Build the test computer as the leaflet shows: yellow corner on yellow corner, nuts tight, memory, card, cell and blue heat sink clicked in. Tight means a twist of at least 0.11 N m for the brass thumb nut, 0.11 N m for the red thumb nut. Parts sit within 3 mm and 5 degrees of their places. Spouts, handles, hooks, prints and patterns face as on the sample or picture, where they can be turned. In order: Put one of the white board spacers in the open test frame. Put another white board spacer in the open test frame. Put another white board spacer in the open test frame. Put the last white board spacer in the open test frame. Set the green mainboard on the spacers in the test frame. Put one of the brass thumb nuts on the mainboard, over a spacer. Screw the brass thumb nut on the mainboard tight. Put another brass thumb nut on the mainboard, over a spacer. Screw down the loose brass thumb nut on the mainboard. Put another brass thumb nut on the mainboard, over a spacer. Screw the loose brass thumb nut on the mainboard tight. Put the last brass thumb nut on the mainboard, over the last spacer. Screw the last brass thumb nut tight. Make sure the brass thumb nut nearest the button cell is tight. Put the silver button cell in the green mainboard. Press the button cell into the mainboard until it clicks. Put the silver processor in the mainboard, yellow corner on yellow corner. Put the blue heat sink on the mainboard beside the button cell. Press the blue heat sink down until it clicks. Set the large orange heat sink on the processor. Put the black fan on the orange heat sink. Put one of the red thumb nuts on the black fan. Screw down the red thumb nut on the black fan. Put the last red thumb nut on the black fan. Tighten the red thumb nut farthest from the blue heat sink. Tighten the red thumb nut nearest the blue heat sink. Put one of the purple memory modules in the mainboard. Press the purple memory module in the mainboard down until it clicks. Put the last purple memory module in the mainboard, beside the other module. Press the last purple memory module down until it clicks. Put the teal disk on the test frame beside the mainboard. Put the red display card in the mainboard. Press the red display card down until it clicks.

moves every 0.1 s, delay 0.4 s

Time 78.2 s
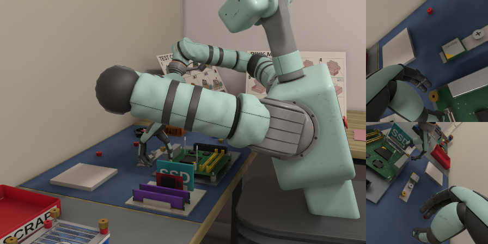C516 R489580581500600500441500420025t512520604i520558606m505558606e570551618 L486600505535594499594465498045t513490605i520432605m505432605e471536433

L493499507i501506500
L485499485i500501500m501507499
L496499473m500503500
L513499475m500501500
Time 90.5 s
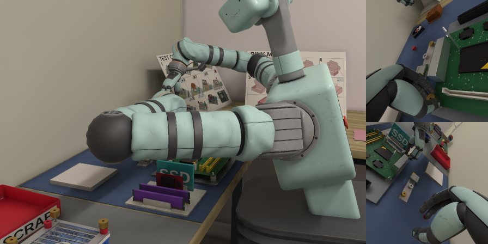C516 R490579581500600500441500420025t512520604i520558606m505558606e570551618 L484602508501600500536500407008t516471604i520451605m505450604e470554414

hold
L499498499t494484493
hold
Lt495487496i499507498m500505498
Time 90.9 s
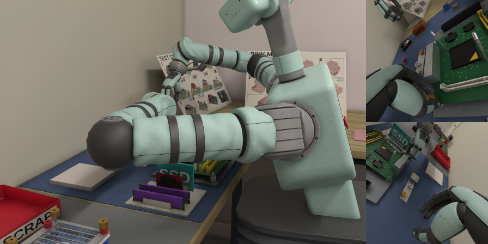C516 R490579581500600500441501420025t512520604i520558606m505558606e570551618 L484602508501600501515500401008t516471604i520451605m505449604e471555412

Lt498496499i500502499m500502499
Lt501500500i500499500m500499500
Lt500501500i500498500
Lt500501500i499498500m500498500
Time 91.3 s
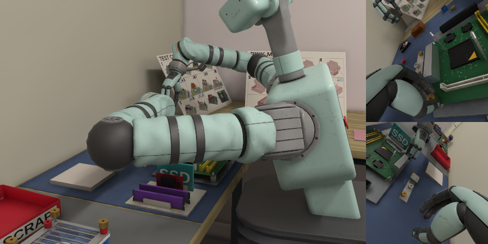C516 R490579581500600500441501420025t512520604i520558606m505558606e570551617 L484602508501600501515500401009t515471604i520451605m505449604e471555412

Lt499502500i500498500m500497500
Lt499503500i500497500m500497500
Lt499503499
Li500499500
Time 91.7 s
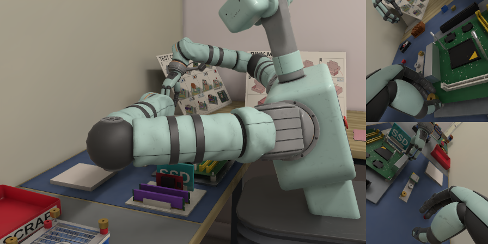C516 R489579581500600500441501420025t512520604i520558606m505558606e570551618 L483602508501600501515500401013t517473604i520448605m505448604e471555412

Lt498501500i500499500m500499500
Li500498500m500499500
Lt497501501m500498501
L501499499500497501500
